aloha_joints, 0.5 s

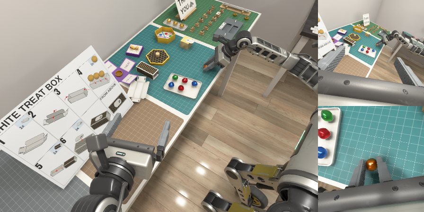R joints 46 52 -34 98 -112 73 -4, 550 -268 23, 50 32 -81, 54 -84 0, 26. L joints 51 73 -10 100 -47 72 -28, 430 281 326, 42 -87 -25, -88 -45 10, 110. Torso joints 332. Base. Camera 247 417 721, 38 -41 -83, -75 -66 -2
[0.898, 1.267, -0.182, 1.738, -0.825, 1.258, -0.493, 1.00, 0.795, 0.914, -0.602, 1.713, -1.946, 1.279, -0.068, 0.23, 0.332, 0.000, 0.000, 0.000]

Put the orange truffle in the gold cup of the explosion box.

[0.900, 1.266, -0.184, 1.738, -0.826, 1.259, -0.492, 1.00, 1.003, 0.897, -0.580, 1.705, -1.871, 1.480, -0.023, 0.21, 0.332, 0.000, 0.000, 0.000]
